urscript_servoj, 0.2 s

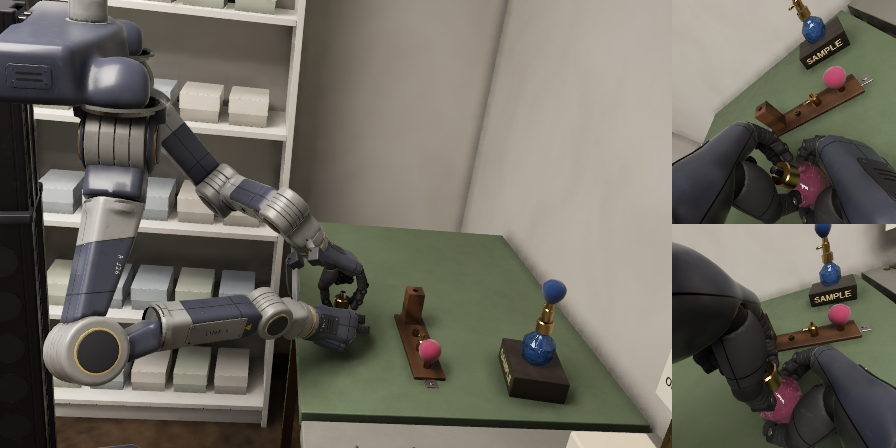R joints 100 33 -121 99 38 -18 56, 484 -139 31, 32 76 -57, 92 -38 0, 52, tips 16 14 124, 24 81 125, 7 81 125, -10 43 55, -22 42 50. L joints -22 48 -55 71 -4 -92 71, 486 -136 74, 9 7 -99, -99 -5 -9, 33, tips 15 -22 124, 24 -71 126, 6 -70 126, -10 -40 66, -21 -39 59. Torso joints 590. Base. Camera 92 -1174 697, 31 87 -38, 95 -28 11
servoj([1.7370, 0.5814, -2.1114, 1.7246, 0.6687, -0.3220, 0.9818]) # right
rq_move(117) # right
set_thumb([0.016, 0.014, 0.124]) # right
set_index([0.024, 0.081, 0.125]) # right
set_middle([0.007, 0.081, 0.125]) # right
set_ring([-0.010, 0.043, 0.055]) # right
set_little([-0.022, 0.042, 0.050]) # right
servoj([-0.3878, 0.8368, -0.9637, 1.2383, -0.0662, -1.6108, 1.2458]) # left
rq_move(167) # left
set_thumb([0.015, -0.022, 0.124]) # left
set_index([0.024, -0.071, 0.126]) # left
set_middle([0.006, -0.070, 0.126]) # left
set_ring([-0.010, -0.040, 0.066]) # left
set_little([-0.021, -0.039, 0.059]) # left
set_torso([0.590])
set_base([0.000, 0.000, 0.0000])

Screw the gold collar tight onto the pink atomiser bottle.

servoj([1.7338, 0.5812, -2.1120, 1.7191, 0.6709, -0.3207, 0.9811]) # right
rq_move(156) # right
set_thumb([0.017, 0.046, 0.116]) # right
set_index([0.022, 0.064, 0.123]) # right
set_middle([0.006, 0.065, 0.122]) # right
set_ring([-0.010, 0.043, 0.056]) # right
set_little([-0.021, 0.041, 0.051]) # right
servoj([-0.3877, 0.8377, -0.9634, 1.2337, -0.0647, -1.6080, 1.2429]) # left
rq_move(166) # left
set_thumb([0.015, -0.022, 0.125]) # left
set_middle([0.006, -0.071, 0.126]) # left
set_base([0.000, 0.000, 0.0001])
